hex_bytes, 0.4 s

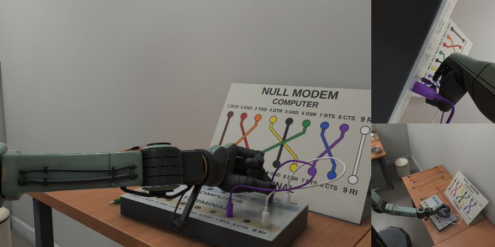R 179 239 701, 97 23 0, 0 -3 100, 6, tips 22 39 128, 24 74 130, 8 52 89, -13 48 79. Base. Camera 326, 0 17 99, 100 0 0

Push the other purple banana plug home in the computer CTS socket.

7CF8017FA800800800FFF80681A8018077D58028017F87F88007FF7EE800800800
